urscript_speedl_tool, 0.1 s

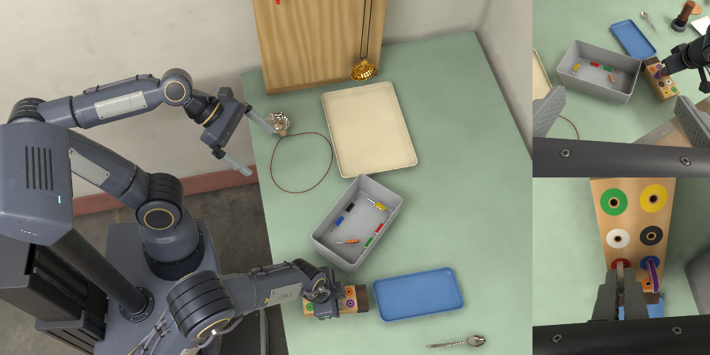R 47 1350 367, 33 94 2, -6 0 100, 5. L -118 1057 633, 70 62 -35, -41 -5 -91, 110. Camera 2193, -8 88 47, 100 9 0

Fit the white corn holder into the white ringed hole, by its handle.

speedl(in_tool([-0.022, 0.003, -0.058, 0.00, 0.00, 0.00]), a=5) # right
rq_move(255) # right
speedl(in_tool([0.000, 0.000, 0.000, 0.00, 0.00, 0.00]), a=5) # left
rq_move(0) # left
